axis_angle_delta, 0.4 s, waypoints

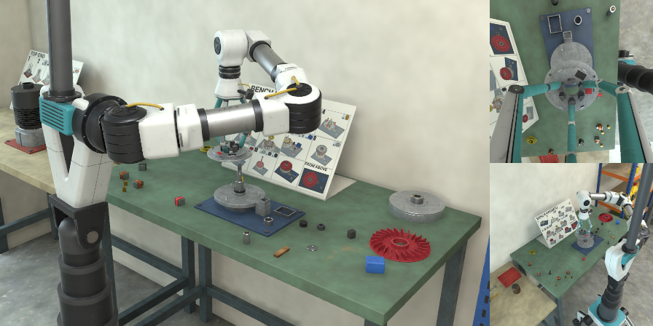R 457 -82 185, 0 0 -100, -86 52 0, 50, tips 0 -30 199, 27 16 199, -27 16 199. Base. Camera -632 -1268 791, 64 66 -38, 72 -69 1

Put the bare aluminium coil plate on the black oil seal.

position: 0.0 -4.4 -3.7; rotation: -0.01 0.02 -1.00 22.8; gripper: 3.5; thumb: 0.0 2.4 -0.7; index: -3.1 -1.9 -1.1; middle: 3.1 -1.9 -1.1
base: 0.0 0.0 0.0
